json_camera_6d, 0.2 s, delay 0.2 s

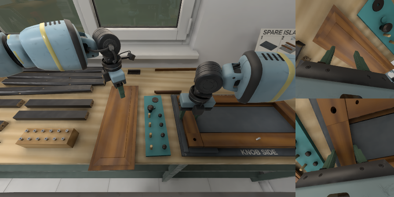R 174 76 477, 0 66 75, 100 0 0, 51. L -127 -37 503, 1 66 75, 48 66 -58, 60. Base. Head 0 49. Camera 445, 0 -66 -75
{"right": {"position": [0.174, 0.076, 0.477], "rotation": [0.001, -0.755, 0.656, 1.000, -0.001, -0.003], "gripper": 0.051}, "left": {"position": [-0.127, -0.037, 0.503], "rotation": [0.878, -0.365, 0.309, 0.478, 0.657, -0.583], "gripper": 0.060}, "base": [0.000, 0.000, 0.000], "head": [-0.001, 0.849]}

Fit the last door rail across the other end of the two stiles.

{"right": {"position": [0.174, 0.076, 0.477], "rotation": [0.001, -0.755, 0.656, 1.000, 0.000, -0.002], "gripper": 0.064}, "left": {"position": [-0.126, -0.037, 0.503], "rotation": [0.878, -0.365, 0.309, 0.478, 0.657, -0.583], "gripper": 0.060}, "base": [0.000, 0.000, 0.000], "head": [-0.002, 0.849]}
